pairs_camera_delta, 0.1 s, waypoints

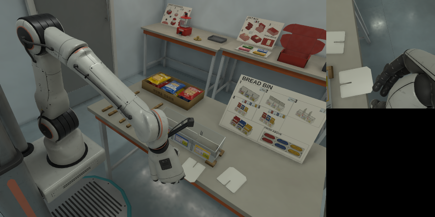R 47 210 795, 11 16 98, 24 95 -18, 16, tips 22 49 175, 33 86 177, 9 86 177, -14 57 93, -30 56 84. Base. Camera 723, 7 -81 -59

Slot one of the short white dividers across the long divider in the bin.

position x=-3 y=+4 z=-2 rotation rx=+4.1 ry=+2.4 rz=+2.4 grip=+8 thumb thumb_x=-1 thumb_y=-5 thumb_z=+2 index index_x=+1 index_y=+3 index_z=+1 middle middle_x=+0 middle_y=+3 middle_z=+1 ring ring_x=+0 ring_y=+0 ring_z=+1 little little_x=+0 little_y=+0 little_z=+1
